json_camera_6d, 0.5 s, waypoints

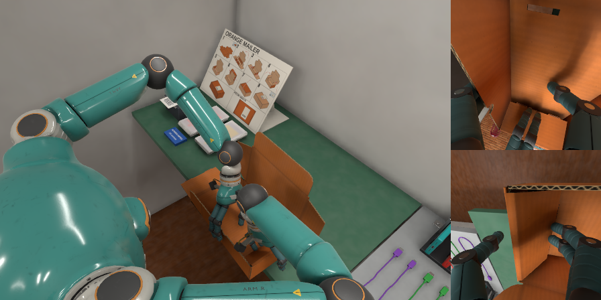R 121 288 842, 25 75 61, -60 -38 71, 76, tips 0 -46 146, 12 48 146, -12 45 147. L 16 232 919, 1 95 32, 74 -23 64, 80, tips 0 44 144, 12 -53 147, -12 -54 146. Base. Camera 840, 2 -71 -70
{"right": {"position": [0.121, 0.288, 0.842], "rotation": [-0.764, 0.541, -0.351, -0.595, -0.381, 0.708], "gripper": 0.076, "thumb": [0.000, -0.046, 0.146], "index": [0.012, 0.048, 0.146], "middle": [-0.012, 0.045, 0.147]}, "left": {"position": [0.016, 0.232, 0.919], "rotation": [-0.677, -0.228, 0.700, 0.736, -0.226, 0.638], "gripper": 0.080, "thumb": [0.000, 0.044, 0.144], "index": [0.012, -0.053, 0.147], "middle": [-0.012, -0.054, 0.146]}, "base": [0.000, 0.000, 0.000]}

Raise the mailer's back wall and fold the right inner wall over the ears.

{"right": {"position": [0.122, 0.295, 0.854], "rotation": [-0.760, 0.551, -0.344, -0.574, -0.322, 0.753], "gripper": 0.054, "thumb": [0.000, -0.035, 0.145], "index": [0.012, 0.036, 0.146], "middle": [-0.012, 0.036, 0.147]}, "left": {"position": [0.012, 0.240, 0.926], "rotation": [-0.681, -0.237, 0.693, 0.732, -0.196, 0.652], "gripper": 0.086, "thumb": [0.000, 0.050, 0.145], "index": [0.012, -0.053, 0.147], "middle": [-0.012, -0.053, 0.146]}, "base": [0.000, 0.000, 0.000]}
